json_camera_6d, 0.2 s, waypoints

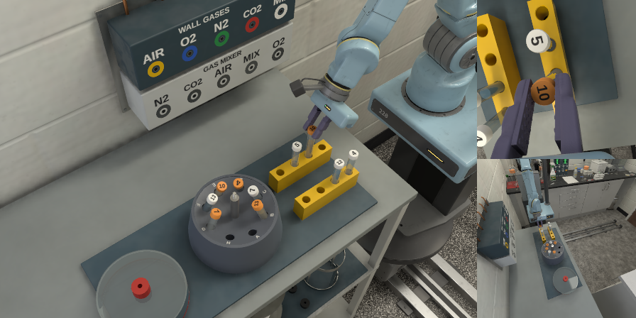R 158 -71 1090, -42 75 51, -55 -65 52, 19. Base. Camera 966, -1 -61 -79
{"arm": {"position": [0.158, -0.071, 1.090], "rotation": [-0.720, 0.062, -0.692, -0.553, -0.654, 0.516], "gripper": 0.019}, "base": [0.000, 0.000, 0.000]}

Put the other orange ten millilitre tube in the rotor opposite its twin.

{"arm": {"position": [0.158, -0.101, 1.051], "rotation": [-0.715, 0.066, -0.696, -0.554, -0.660, 0.507], "gripper": 0.000}, "base": [0.000, 0.000, 0.000]}
